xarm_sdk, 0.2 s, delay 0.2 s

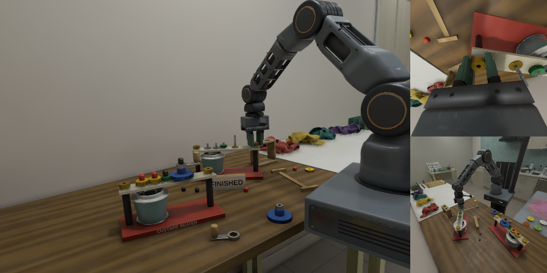R 535 -137 134, 0 0 -100, 48 88 0, 27. Base. Camera -54 691 365, 71 -68 -19, -70 -71 -6
arm.set_servo_cartesian([535.0, -137.0, 134.4, 179.9, -0.1, 151.4])
arm.set_gripper_position(243)
base.move(0.0, 0.0, 0.0)

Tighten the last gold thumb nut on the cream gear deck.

arm.set_servo_cartesian([534.9, -137.0, 134.3, 179.9, -0.1, 103.1])
arm.set_gripper_position(158)
base.move(-0.2, 0.0, 0.0)
